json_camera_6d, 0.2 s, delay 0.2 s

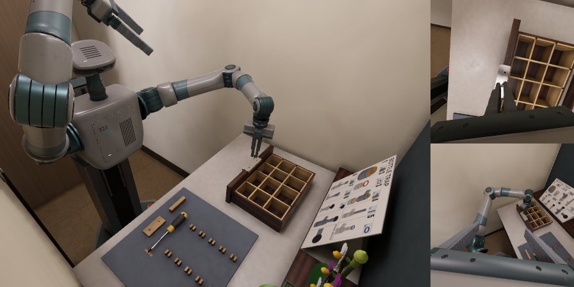R -234 -336 721, 52 32 79, 40 73 -56, 128. L 189 51 1071, -4 80 60, 95 22 -24, 8. Base. Camera 849, 3 -80 -60
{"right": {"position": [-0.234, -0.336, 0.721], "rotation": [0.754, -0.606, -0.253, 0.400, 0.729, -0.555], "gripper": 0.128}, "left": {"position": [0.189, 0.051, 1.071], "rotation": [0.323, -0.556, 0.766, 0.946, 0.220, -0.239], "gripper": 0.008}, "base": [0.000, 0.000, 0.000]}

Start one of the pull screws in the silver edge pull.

{"right": {"position": [-0.234, -0.336, 0.721], "rotation": [0.754, -0.606, -0.253, 0.400, 0.729, -0.555], "gripper": 0.128}, "left": {"position": [0.209, 0.061, 1.094], "rotation": [0.214, -0.582, 0.784, 0.976, 0.153, -0.153], "gripper": 0.000}, "base": [0.000, 0.000, 0.000]}
